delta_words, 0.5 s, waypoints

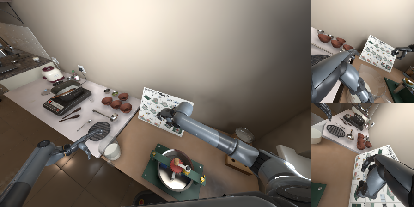R 62 595 405, -1 100 0, -70 -1 72, 15, tips 17 25 107, 26 69 109, 6 44 75, -13 40 67. L -353 635 267, 90 42 -6, -8 2 -100, 96, tips 17 36 107, 32 -130 106, 6 -131 107, -20 -131 104. Base. Head -4 46. Camera 798, 0 72 70, 100 0 0

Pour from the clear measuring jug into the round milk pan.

R right 0 open 1t500500500i500500500m500500500r500500500 L left 47 down 52 near 15 ccw 14 tipright 13t500501499i500500500m500500500r500500500 B500500500
